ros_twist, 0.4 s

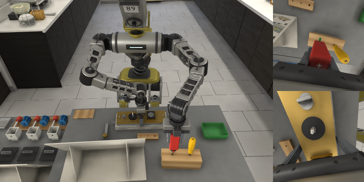R 326 38 43, 0 0 -100, -100 -9 0, 110. L 596 211 187, 0 0 -100, -4 100 0, 42. Base. Camera 1195 113 948, -78 -9 -62, -9 100 -3

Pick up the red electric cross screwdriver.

right_twist: {linear: {x: 0.000, y: 0.001, z: 0.002}, angular: {x: 0.00, y: 0.00, z: 0.00}}
right_gripper: {position: 0.110}
left_twist: {linear: {x: -0.001, y: 0.000, z: 0.102}, angular: {x: 0.00, y: 0.00, z: 0.00}}
left_gripper: {position: 0.001}
cmd_vel: {linear: {x: 0.000, y: 0.000}, angular: {z: 0.000}}
